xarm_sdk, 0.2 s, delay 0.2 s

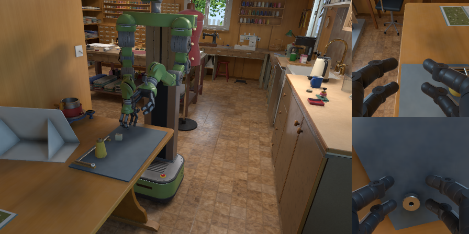R 410 -13 33, 0 0 -100, 97 -26 0, 40, tips 18 -28 147, 18 28 147, -18 28 146, -18 -27 146. L 682 196 277, 82 0 -57, 0 -100 0, 32, tips 18 23 147, 18 -24 147, -18 -24 146, -18 24 147. Base. Camera 1635 678 706, -87 -27 -40, -32 95 5
right.set_servo_cartesian([410.1, -13.4, 32.7, -179.9, 0.3, 74.8])
right.set_gripper_position(268)
right.move_thumb(18.4, -28.1, 146.7)
right.move_index(18.4, 27.6, 146.7)
right.move_middle(-18.4, 28.1, 146.2)
right.move_ring(-18.4, -27.4, 146.2)
left.set_servo_cartesian([681.5, 195.8, 276.7, 179.9, -55.1, -0.1])
left.set_gripper_position(214)
left.move_thumb(18.2, 23.5, 146.9)
left.move_index(18.4, -24.2, 146.7)
left.move_middle(-18.4, -23.6, 146.2)
left.move_ring(-18.4, 23.6, 146.6)
base.move(0.0, 0.0, 0.0)

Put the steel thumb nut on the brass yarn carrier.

right.set_servo_cartesian([409.8, -13.4, 25.7, -180.0, 0.2, 74.8])
right.set_gripper_position(273)
right.move_thumb(18.4, -28.9, 146.2)
right.move_index(18.4, 27.9, 146.8)
right.move_middle(-18.4, 26.7, 146.7)
right.move_ring(-18.4, -26.0, 146.7)
left.set_servo_cartesian([681.3, 195.5, 276.9, 180.1, -55.1, -0.2])
left.set_gripper_position(216)
left.move_index(18.4, -24.9, 146.0)
left.move_middle(-18.4, -24.1, 146.2)
left.move_ring(-18.4, 23.8, 146.7)
